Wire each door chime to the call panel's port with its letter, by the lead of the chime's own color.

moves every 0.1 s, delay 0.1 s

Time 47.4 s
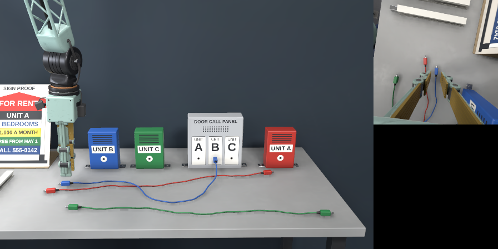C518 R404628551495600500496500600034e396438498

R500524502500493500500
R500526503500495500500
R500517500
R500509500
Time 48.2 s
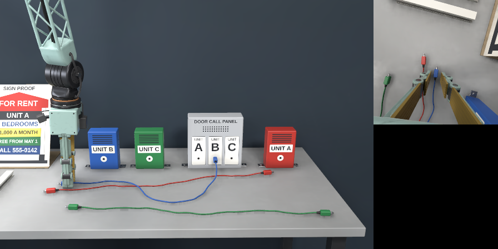C518 R404638551495600500489500599034e397445506

hold
hold
hold
hold
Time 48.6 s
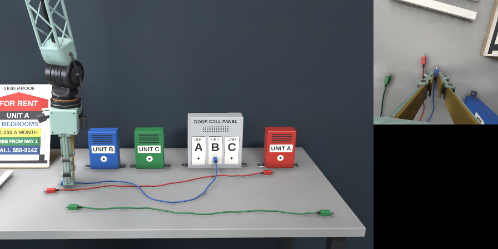C518 R404638551495600499489500599013e397445506

hold
hold
R503491501500503500500
R506483503500507500500
R507482503500513500500
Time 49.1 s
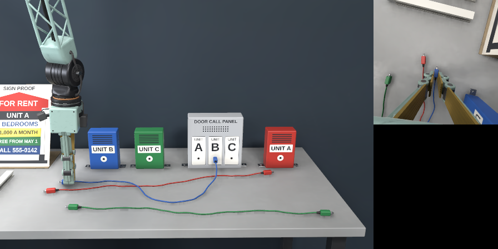C518 R405634552495600500494500600013e397442503

R506489504500517500500
R506491504500519500500
R507491504500519500500
R508492504500519500500
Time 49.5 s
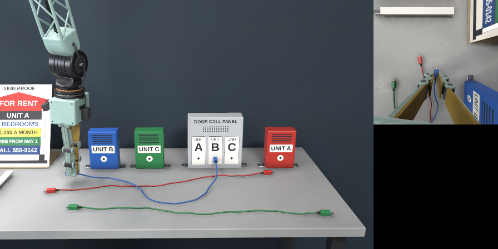C518 R408629553495600501521500598013e398440500

R508494504500518500500
R509495505500518500500
R510496505500519499500
R510496505500519499500
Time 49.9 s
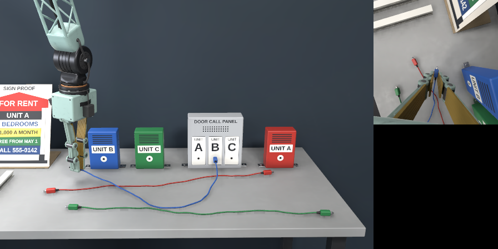C518 R412627555495600503548500588013e400439498

R509497505500519500500
R510498505500519500500
R510499506500519500500
R510499506500519499500
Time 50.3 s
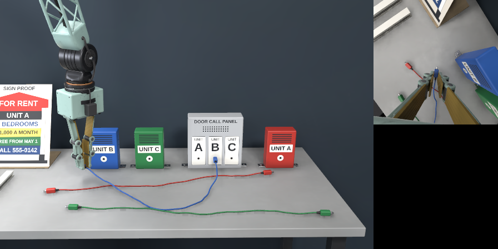C518 R416626558496600504571500570013e402439498

R511500506500518499500
R511500506500518499500
R510500506501519500500
R509501507501519500500
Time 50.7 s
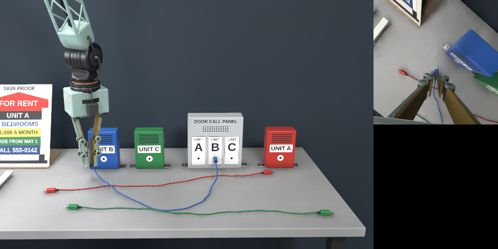C518 R421625560497600504588500547013e404440498

R509502508500519499500
R508502508500519499500
R507501509500518499500
R507502509501518500500
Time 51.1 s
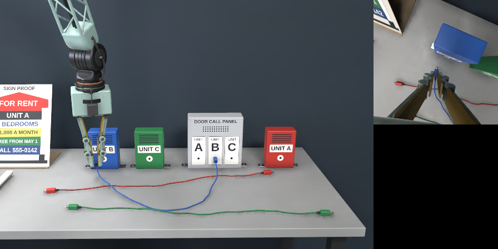C518 R425626564499600505599500516013e405442500

R506504511501518500500
R504507514501512500500
R502508516500505499500
R501506510
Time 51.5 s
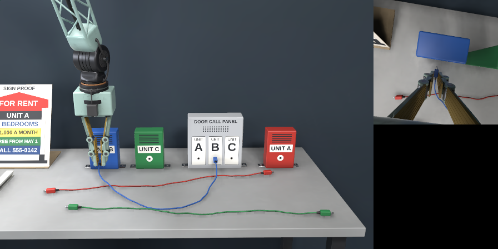C518 R427629569500600505600500501013e406445504

hold
R500500500
hold
hold
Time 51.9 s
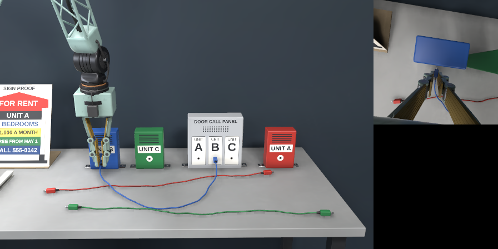C518 R427629570501600505600499501013e406446505

R500500501500501501500
R500500503
R500500505
R500500505
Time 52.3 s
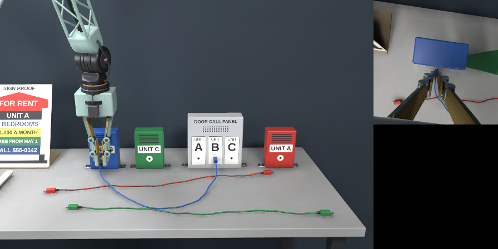C518 R427629572500600505600500500013e406446505

R500500505
R500500506
R500500506
R500500506
